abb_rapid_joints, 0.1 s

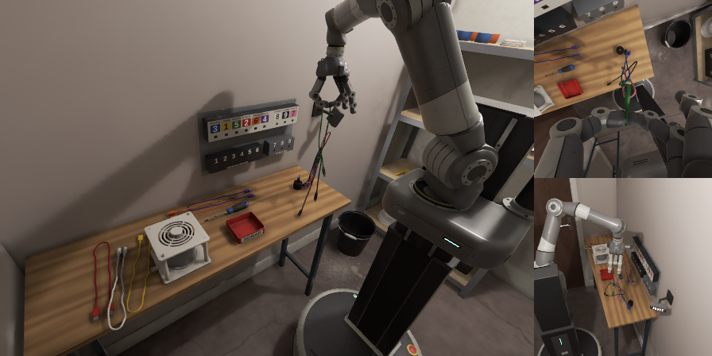R joints 32 35 -86 103 4 96 48, 16 -465 1272, 0 6 -100, -92 38 3, 0, tips 0 -8 155, 30 94 177, 0 13 157, -30 94 177. Torso joints 902. Base. Camera 784 146 1562, -53 -64 -55, -80 60 7
MoveAbsJ [32.2,35.0,-85.9,102.6,4.5,96.2,47.7], vmax, fine, tool0;
g_MoveTo 0.0;
Set_thumb [0.0,-7.6,155.2];
Set_index [30.3,94.3,176.5];
Set_middle [0.0,13.1,157.3];
Set_ring [-30.3,94.3,176.5];
Set_torso [902.1];
Set_base [0.0,0.0,0.0];

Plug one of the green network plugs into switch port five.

MoveAbsJ [31.1,33.7,-87.0,100.7,1.6,99.1,47.9], vmax, fine, tool0;
g_MoveTo 0.4;
Set_thumb [0.0,9.7,143.8];
Set_index [30.3,94.2,176.6];
Set_middle [0.0,-15.5,138.9];
Set_ring [-30.3,94.2,176.6];
